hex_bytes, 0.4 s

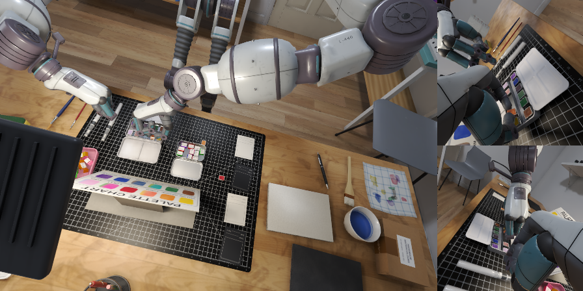R -245 589 392, 19 98 -7, 91 -20 -35, 0, tips 30 54 100, 26 60 154, 8 54 93. L -113 635 349, -1 92 -39, 100 -2 -7, 1, tips 24 -42 133, 27 -71 135, 9 -55 79. Base. Camera 654, 15 87 47, 99 -17 0

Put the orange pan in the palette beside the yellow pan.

800800800800800800FFF800800800800800800800800800800800800800800800F5E7FF84780D7F37A080C800803839800800800
